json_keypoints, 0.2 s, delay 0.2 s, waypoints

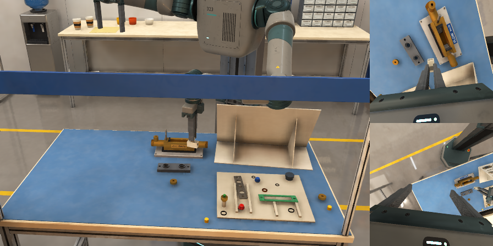R 384 -436 519, 0 0 -100, 0 100 0, 128. L 454 55 127, 0 0 -100, -98 -20 0, 13. Base. Camera 1619 788 889, -74 -49 -45, -55 83 0
{"right": {"points": [384.4, -435.9, 638.6, 384.1, -510.0, 518.7, 384.2, -362.0, 518.6]}, "left": {"points": [454.9, 54.9, 246.9, 438.3, 51.3, 127.0, 470.7, 58.1, 126.9]}, "base": [0.0, 0.0, 0.000]}

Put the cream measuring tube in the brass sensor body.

{"right": {"points": [384.2, -435.9, 638.5, 384.1, -510.0, 518.6, 384.1, -362.0, 518.4]}, "left": {"points": [415.6, -33.4, 244.1, 403.3, -40.0, 124.0, 429.2, -26.8, 124.1]}, "base": [0.3, 0.7, -0.001]}
